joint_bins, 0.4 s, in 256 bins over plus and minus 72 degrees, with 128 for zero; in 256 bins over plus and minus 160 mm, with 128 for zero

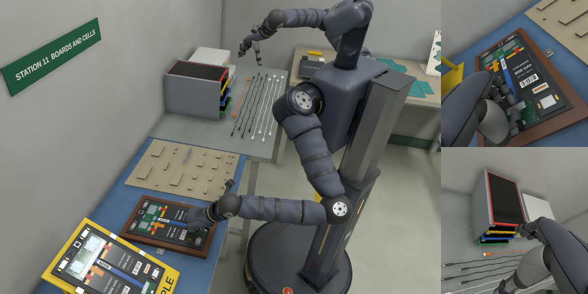R joints 109 27 -85 110 -106 93 -98, 504 -38 379, 0 0 -100, 100 0 0, 96, tips 15 -12 123, 21 106 124, 4 106 125, -13 107 122, -28 104 102. L joints -55 10 60 119 62 -53 -8, 147 543 27, 9 -11 -99, -82 -57 -1, 2, tips 17 -34 106, 19 -56 108, 6 -45 64, -10 -43 57, -22 -41 52. Torso joints 688. Base. Camera -428 1020 957, 57 -55 -61, -67 -74 5

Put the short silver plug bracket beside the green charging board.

128 128 128 128 128 128 128 255 128 128 128 128 128 128 128 128 128 128 128 128 128 128 128 129 127 127 127 126 129 128 0 128 128 128 128 128 128 128 128 128 128 128 128 128 128 128 128 128 128 128
